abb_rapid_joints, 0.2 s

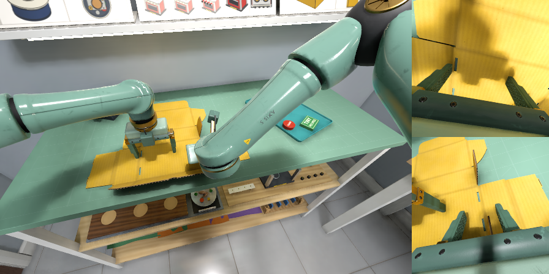R joints 125 13 -132 124 -158 80 -75, 509 -76 39, 68 0 -73, 0 -100 0, 59. L joints 102 19 -102 83 120 -94 92, 551 80 15, 1 0 -100, 0 -100 0, 110. Torso joints 251. Base. Head -11 46. Camera 182 -16 436, 68 -14 -72, -20 -98 0
T_ROB_R: MoveAbsJ [124.9,13.2,-131.9,124.2,-158.3,79.8,-74.7], vmax, fine, tool0;
T_ROB_R: g_MoveTo 59.5;
T_ROB_L: MoveAbsJ [102.5,19.5,-101.7,82.8,120.2,-94.1,91.6], vmax, fine, tool0;
T_ROB_L: g_MoveTo 110.0;
Set_torso [250.6];
Set_base [0.0,0.0,0.0];
Set_head [-11.4,45.8];

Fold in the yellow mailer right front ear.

T_ROB_R: MoveAbsJ [128.6,4.0,-140.6,125.3,-163.5,78.3,-59.6], vmax, fine, tool0;
T_ROB_L: MoveAbsJ [101.4,19.3,-101.9,82.3,119.4,-93.4,91.0], vmax, fine, tool0;
Set_base [0.0,-0.1,0.0];
